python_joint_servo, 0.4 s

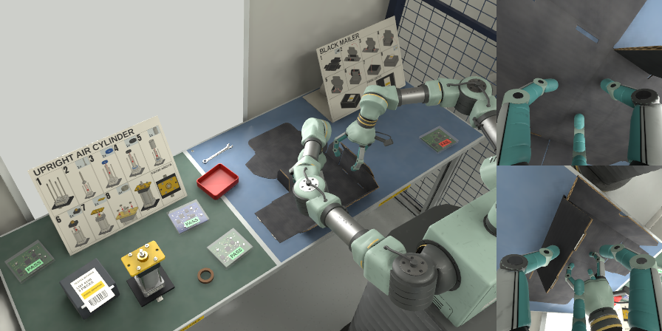R joints 99 24 -102 88 -101 86 122, 539 -64 141, -1 19 -98, -6 98 19, 70, tips 0 -42 146, 38 21 145, -37 21 145. L joints 76 5 -80 51 -139 106 75, 614 36 18, 0 -1 -100, 45 89 -1, 74, tips 0 45 147, 39 -23 147, -39 -23 147. Torso joints 336. Base. Camera -206 805 1318, 56 -35 -75, -52 -86 2
right.servo_j([1.726, 0.421, -1.778, 1.527, -1.759, 1.507, 2.130])
right.gripper.move(0.070)
right.move_thumb(0.000, -0.042, 0.146)
right.move_index(0.038, 0.021, 0.145)
right.move_middle(-0.037, 0.021, 0.145)
left.servo_j([1.323, 0.080, -1.400, 0.890, -2.431, 1.843, 1.316])
left.gripper.move(0.074)
left.move_thumb(0.000, 0.045, 0.147)
left.move_index(0.039, -0.023, 0.147)
left.move_middle(-0.039, -0.023, 0.147)
torso.move(0.336)
base.move(0.000, 0.000, 0.000)

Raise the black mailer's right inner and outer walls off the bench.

right.servo_j([1.815, 0.413, -1.772, 1.503, -1.723, 1.600, 2.079])
right.gripper.move(0.069)
right.move_thumb(0.000, -0.042, 0.145)
left.servo_j([1.308, 0.072, -1.406, 0.877, -2.441, 1.827, 1.323])
left.move_thumb(0.000, 0.045, 0.146)
left.move_index(0.034, -0.024, 0.147)
left.move_middle(-0.042, -0.026, 0.147)
base.move(0.000, 0.000, 0.001)
